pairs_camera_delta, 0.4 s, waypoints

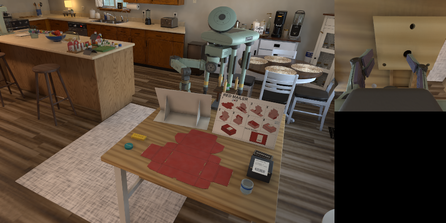R 150 -118 2043, -2 88 48, -92 -21 34, 84. Base. Camera 927, 2 -88 -48

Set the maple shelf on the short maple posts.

position x=-2 y=+22 z=+13 rotation rx=+0.0 ry=+0.0 rz=+0.1 | base forward=+0 left=+0 turn_left=+0.0
